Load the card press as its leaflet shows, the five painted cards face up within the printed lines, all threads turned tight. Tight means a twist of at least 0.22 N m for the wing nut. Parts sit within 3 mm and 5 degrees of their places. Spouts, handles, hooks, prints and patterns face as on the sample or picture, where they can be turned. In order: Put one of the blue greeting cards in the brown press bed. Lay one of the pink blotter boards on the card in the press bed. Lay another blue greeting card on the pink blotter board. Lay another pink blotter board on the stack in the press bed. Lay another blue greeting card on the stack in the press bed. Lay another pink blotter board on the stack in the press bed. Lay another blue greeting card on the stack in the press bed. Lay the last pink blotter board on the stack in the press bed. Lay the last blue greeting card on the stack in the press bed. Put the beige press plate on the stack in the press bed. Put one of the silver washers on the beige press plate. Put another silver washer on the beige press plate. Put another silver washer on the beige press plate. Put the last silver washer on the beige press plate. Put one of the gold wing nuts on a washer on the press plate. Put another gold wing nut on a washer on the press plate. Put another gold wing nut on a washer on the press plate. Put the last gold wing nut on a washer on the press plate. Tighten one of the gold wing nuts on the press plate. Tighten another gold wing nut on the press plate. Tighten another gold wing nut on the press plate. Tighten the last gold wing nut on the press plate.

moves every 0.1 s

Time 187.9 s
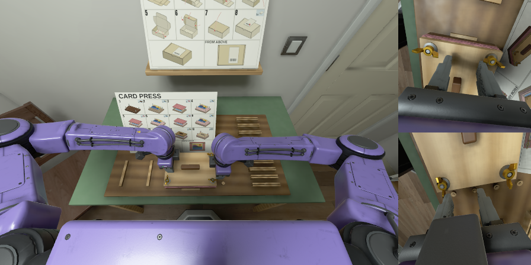C558 R521657302500600500499500600045e604595293 L470657309500600500499500600046e391577293 E500557

R502500492 L487500501
R503500485 L476500504e483502483
R497500480 L469500509
R487499481 L471500513
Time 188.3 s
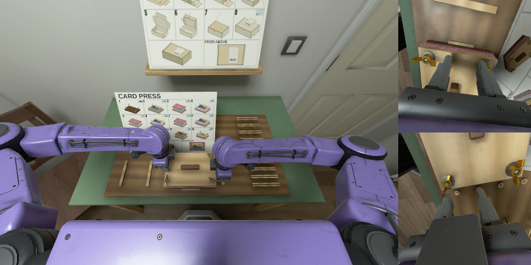C558 R521657299500600500499500600045e605595292 L464657310500600500499500600046e386577289 E500557

R476499487e477505514 L480500518
R469500495e470507517 L491500521
R467500505e468506517 L504500521
R468500512e470505515 L515500518
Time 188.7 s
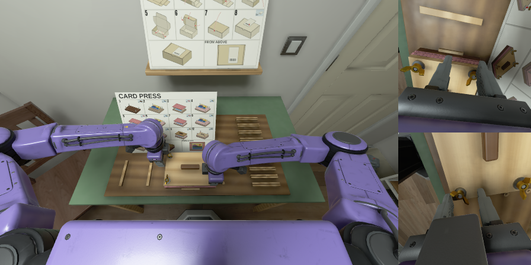C558 R513657296500600500499500600046e596596298 L460657316500600500500500600045e385577288 E500557

R476500519 L525500510
R487500521 L531500502
R501500521 L533500493
R514500519 L531500486e521503516
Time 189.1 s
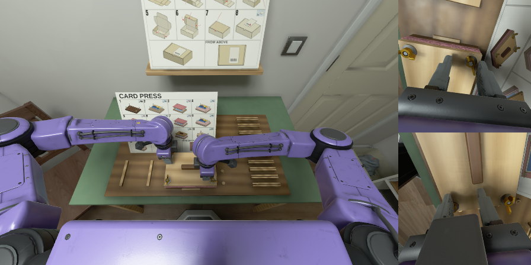C558 R507657302500600500499500600046e591597301 L469657318500600500499500600046e393577295 E500557

R525500512 L522500481e512504509
R531500504 L511500479
R533500495e532499481 L497500479
R532500487 L486500482
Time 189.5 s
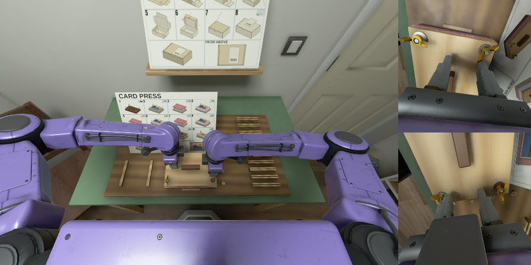C558 R516657304500600500499500600046e600595296 L474657312500600501499499600046e395578296 E500557

R524500481 L476500489
R513500478 L469500496
R498500479 L466500505
R486500481 L468500512e479500479
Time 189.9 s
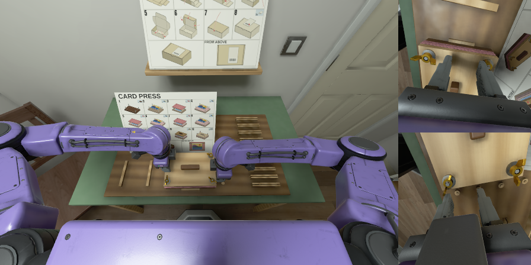C558 R521657299500600501499499600045e604595292 L465657310500600500500500600046e387577290 E500557

R475500488 L477500518
R471500494499498500500e472507516 L488500521
R480500494499488500500e481507510 L501501521
R492500492500477500500e493506502 L512500520
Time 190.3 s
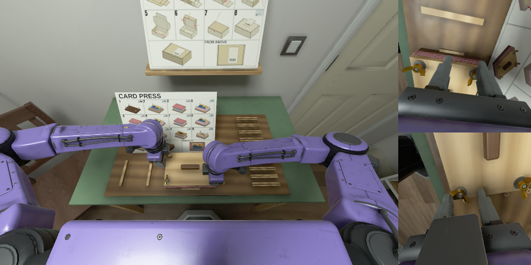C558 R514657296500600500496500600046e597597297 L460657316500600500500500600045e385577288 E500557

R501500493500470500500e503504497 L523500513
R504500496500473501460e504502496 L529500506500497500500
R503500498500499501460e502500498 L521499505500488500500
R502500499500530501475e499498500 L508499508500477500500
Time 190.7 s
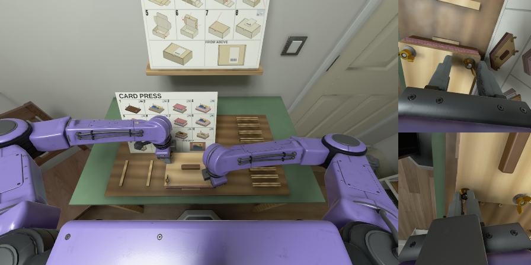C558 R514657294500600500470500595003e598598296 L467657319500600500495500600046e391577294 E500557

R500500500500555500500 L499500508501470500500
R500500500500566500500e499494503 L496500505501473500460
R500500500500569500500e499494503 L499500502500499500460
R500500500500569500500e499495503 L500500500500531500460
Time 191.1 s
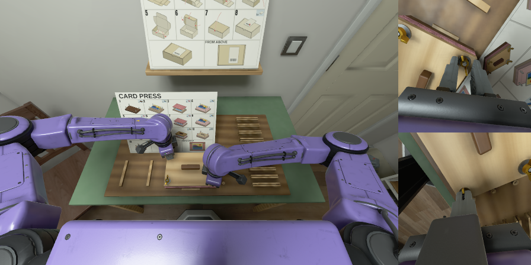C558 R514657293500600500535500594003e598596297 L467657321500600500470500595011e392576294 E500557

R500499500499568500500e499494503 L500500500500555500500
R500499500499569500500 L501500500500565500500
R500499500500569500500e499493503 L501500500500568500500e497508498
R501499500500561500540 L501500500500568500500
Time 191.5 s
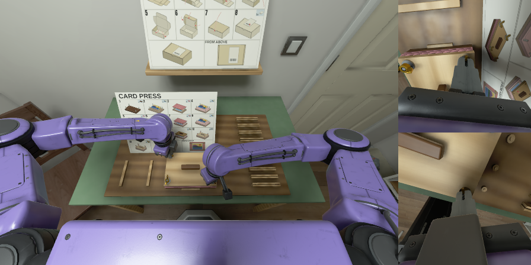C558 R514657293500600500591500541003e598593298 L467657321500600500535500594003e391578294 E500557

R501499500500522500540e500499500 L501500500500569500500e498509497
R501500499500477500526e501504498 L500500500500569500500
R500500499500442500500 L500500499500569500500
R500500500500428500500e500508497 L500500499500561500540
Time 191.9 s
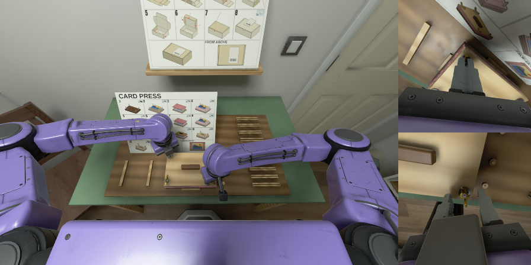C558 R514657293500600500590500543046e598594298 L467657321500600500591500541003e391581293 E500557

R500500500500423500500e501508496 L500500499500522500540
R500500500500422499500e501509496 L500500499500477500539e500499500
R500500500500422500500 L500500500500443500500
R500500500500422500500e500507497 L500500500500428500500e501495502
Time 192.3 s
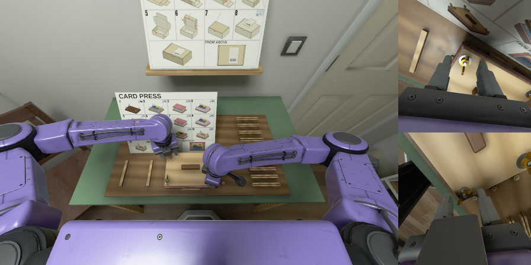C558 R514657294500600500523500597046e598596297 L467657321500600500590500543046e391581293 E500557

R500500500500422500500e500508497 L500500501500423500500
R500500500500422500500e500509496 L500500500500422500500
R500500500501422500500e500508496 L500499500500422500500
R500500499500422500500e500508496 L500499500500422500500
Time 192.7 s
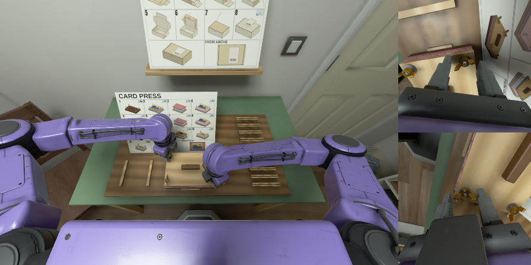C558 R514657293500600500439500579046e598599296 L467657321500600500524500597046e391578293 E500557

R500500500501422500500 L500500500500422500500
R500500500500426500500e500507496 L501500500500422500500e502492502
R500500500500446500500 L500500500500422500500
L500500499500422500500e502493502
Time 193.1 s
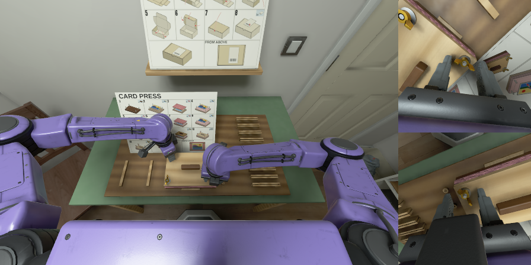C558 R514657293500600500400500508046e598601294 L467657321500600500439500579046e392575294 E500557

L500500500500422500500
L500500499500426500500e502493502
L500500500500446500500
hold
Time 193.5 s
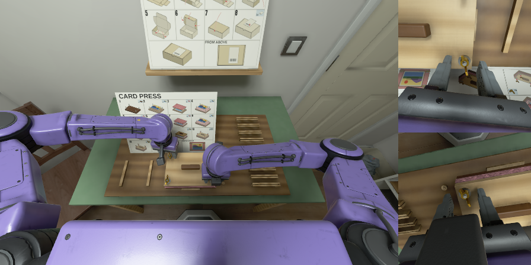C558 R514657293500600500400500499046e598601294 L467657321500600500400500509046e393573295 E500557

L500500500500489500500
hold
hold
hold
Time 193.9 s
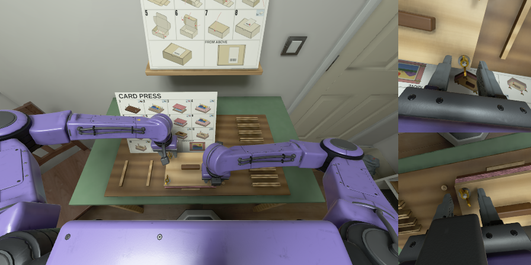C558 R514657293500600500400500499046e598601294 L467657321500600500400500499046e393572295 E500557

R500500500500523500460e500499501 L500499500500525499460
R500500500500545500460 L500499500500549499460
R500500500500557500460e500494503 L500500500500568500468e497508497
R500500500500555500485 L500500500500572500500
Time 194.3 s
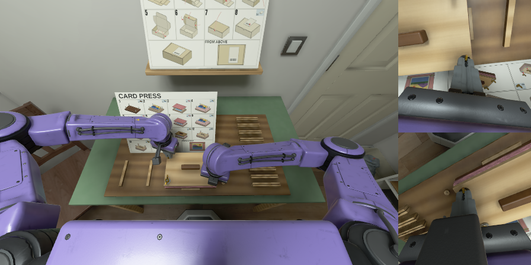C558 R514657293500600500407500536003e598600295 L467657321500600500408500540004e392573295 E500557

R500500500500551500500e499496502 L500500500500567500500e498509497
R500500500500548500500 L500500500500559500500
R500500500500547500500e499497502 L500500500500553500500
R500500500500547500500 L500500500500550500500
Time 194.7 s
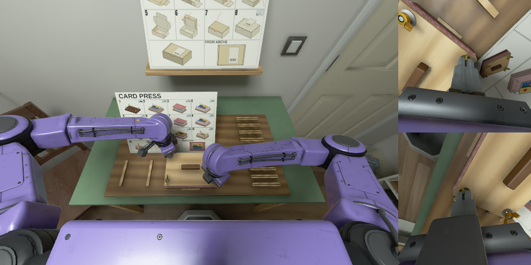C558 R514657293500600500441500581003e598598296 L467657321500600500457500590003e392576294 E500557

R500500500500547500500e499497501 L500500500500550500500e498506499
R500500500500548500500 L500500500501550500500
R500500500500548500500e499497501 L500500500501550500500
R500500500500548500500 L500500500500549500500e498506498
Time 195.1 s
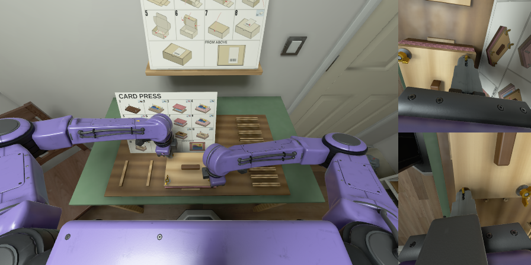C558 R514657293500600500492500600003e598597296 L467657321500600500513500599003e392578294 E500557

R500500500500547500500 L500500500500549500500
R500500500500547500500e499496502 L500500500500549500500
R500499500500547500500 L500500500500550500500
R500499500500547500500e500497502 L500500500500550500500e498506498
